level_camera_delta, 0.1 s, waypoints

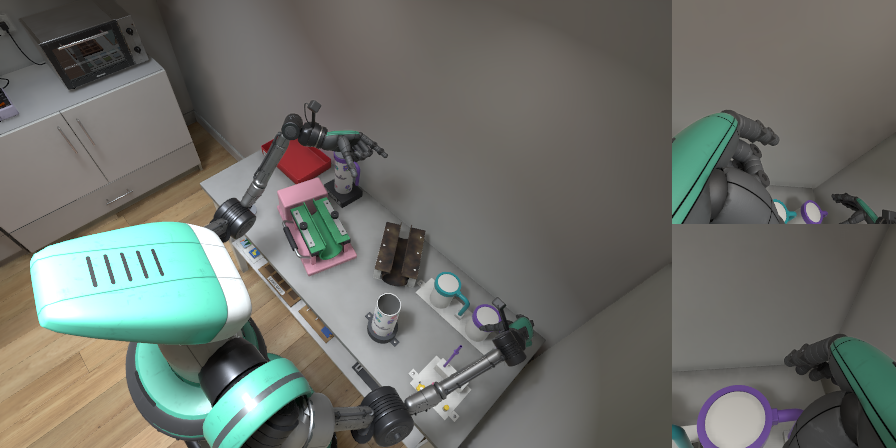R 491 1070 420, -12 89 45, 97 0 25, 96, tips 15 -12 123, 21 106 124, 4 106 125, -13 107 122, -28 104 102. L 94 723 718, 62 35 -70, -72 -9 -69, 72, tips 15 12 123, 15 -105 124, 6 -43 75, -10 -40 66, -21 -39 59. Base. Camera 1265, 1 81 59, 100 -1 0

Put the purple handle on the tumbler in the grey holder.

R490530520501500499500t500503501i500498501m500498500r500497500l500498501 L500500500500500500500t500500500i500500501m500500500r500500501l500500500 B500501500
